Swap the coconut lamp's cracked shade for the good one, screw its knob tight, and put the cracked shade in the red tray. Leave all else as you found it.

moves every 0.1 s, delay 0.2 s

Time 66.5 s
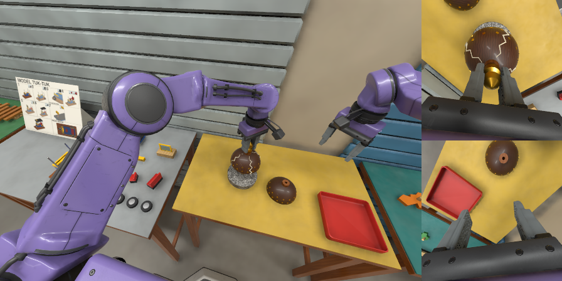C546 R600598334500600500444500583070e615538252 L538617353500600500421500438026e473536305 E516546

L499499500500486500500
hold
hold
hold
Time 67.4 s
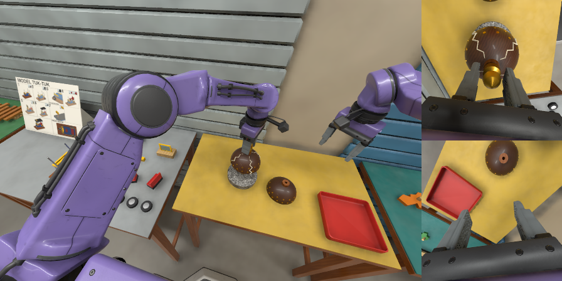C546 R600598334500600500444500583070e615538252 L538617353500600500441500419039e475535304 E516546

L500501500500519500500
L500500500500538500500
L500500500500555500500
L500500500500565500500e486511515
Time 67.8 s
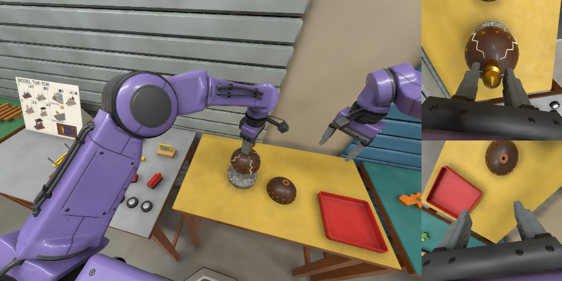C546 R600598334500600500444500583070e615538252 L538617353500600500433500426039e474535305 E516546

L500500499500569500500
L500500500500571500500
L500500500500571500500e486515515
L500500500500571500500
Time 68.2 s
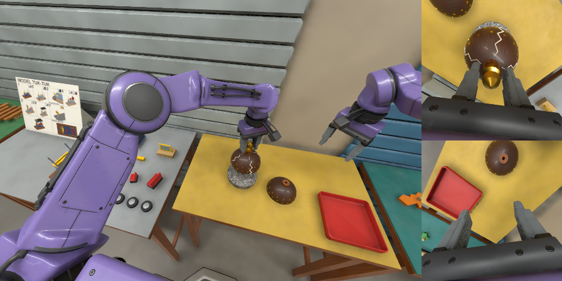C546 R600598334500600500444500583070e615538252 L538617353500600500400500491039e469539310 E516546

L499500500500571500500
L499500500500571500500e489516512
L500500500500572500500
L500500500500571500500e491519511
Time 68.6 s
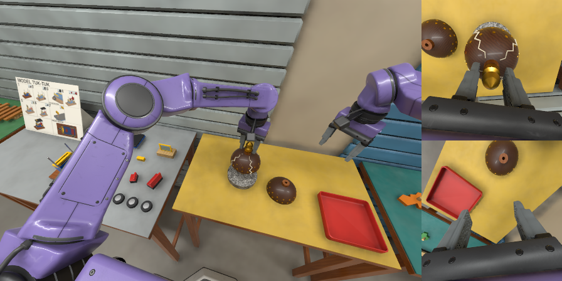C546 R600598334500600500444500583070e615538252 L538617353500600500426500567039e465544314 E516546

L500500500500571500500
L500500500500571500500
L500500500500571500500e493519509
L500500500500571500500
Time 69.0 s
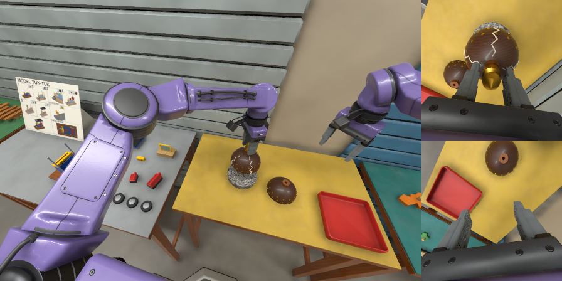C546 R600598334500600500444500583070e615538252 L538617353500600500500500600039e463550318 E516546

L500500500500571500500
L500500500501571500500e495520507
L500500500500572500500
L500500500500572500500
